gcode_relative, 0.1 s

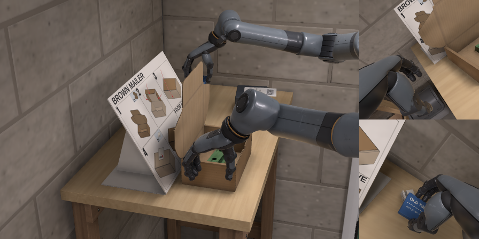R 604 -507 138, 0 10 -99, 96 -28 -3, 50, tips 17 14 124, 27 81 125, 6 82 125, -16 82 121. L 554 138 140, -2 -8 -100, -95 32 -1, 63, tips 17 -7 124, 27 -86 125, 6 -87 124, -16 -86 121. Base. Camera 550 1212 773, 7 -91 -42, -100 -6 -2

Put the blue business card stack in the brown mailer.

T1 G91 G1 X0.0 Y0.0 Z0.0 A0.0 B0.0 C0.0 S35.8
T2 G91 G1 X0.0 Y0.0 Z0.0 A0.0 B0.0 C0.0 S62.6
M100 (base) -23.8 0.1 -0.7
